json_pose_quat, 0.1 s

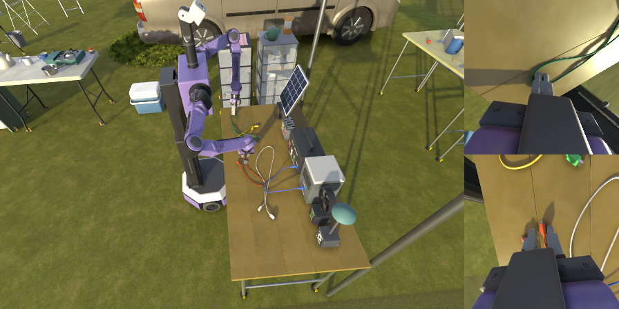R 290 -338 54, 1 38 -93, 100 -2 0, 24. L 290 140 17, -18 -37 -91, -50 -76 41, 2. Base. Camera 116 -1278 1154, 6 66 -75, 99 -15 -4
{"right": {"position": [0.290, -0.338, 0.054], "rotation": [0.134, -0.699, -0.689, -0.138], "gripper": 0.024}, "left": {"position": [0.290, 0.140, 0.017], "rotation": [0.208, 0.938, -0.274, -0.036], "gripper": 0.002}, "base": [0.000, 0.000, 0.000]}

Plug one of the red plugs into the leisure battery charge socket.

{"right": {"position": [0.292, -0.338, 0.027], "rotation": [0.132, -0.703, -0.685, -0.138]}, "left": {"position": [0.290, 0.140, 0.016], "gripper": 0.006}}
